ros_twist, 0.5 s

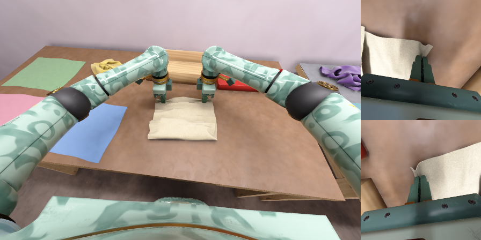R 589 -85 14, 1 -1 -100, -100 0 -1, 2. L 575 110 14, 0 1 -100, 100 2 0, 2. Base. Camera 168 4 481, 54 3 -84, 6 -100 0

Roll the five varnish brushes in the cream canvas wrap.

right_twist: {linear: {x: -0.004, y: 0.000, z: 0.000}, angular: {x: 0.00, y: 0.00, z: 0.00}}
right_gripper: {position: 0.003}
left_twist: {linear: {x: 0.000, y: 0.000, z: 0.000}, angular: {x: 0.00, y: 0.00, z: 0.00}}
left_gripper: {position: 0.003}
cmd_vel: {linear: {x: 0.000, y: 0.000}, angular: {z: 0.000}}
